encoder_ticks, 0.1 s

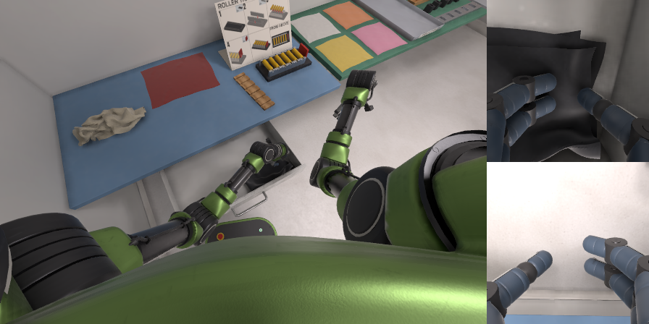R joints 30 25 89 -21 -80 -150, 565 -546 863, 0 0 -100, -45 89 0, 28, tips 0 -23 146, 12 22 147, -12 22 147. L joints -48 14 77 27 -42 146, 441 -245 716, 8 -22 -97, 33 -91 24, 19, tips 0 18 146, 12 -19 147, -12 -18 147. Torso joints 561. Base. Head -9 66. Camera 92 -11 1544, 40 -6 -91, -15 -99 0
2390,2335,3064,1812,1137,346,28,0,-23,146,12,22,147,-12,22,147,1504,2211,2919,2352,1566,3709,19,0,18,146,12,-19,147,-12,-18,147,561,0,0,2048,1951,2797

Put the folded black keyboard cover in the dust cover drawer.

2390,2335,3066,1812,1136,345,28,0,-23,146,12,22,147,-12,22,147,1507,2207,2959,2341,1535,3726,22,0,19,146,12,-22,148,-12,-19,147,561,0,0,2048,1951,2797
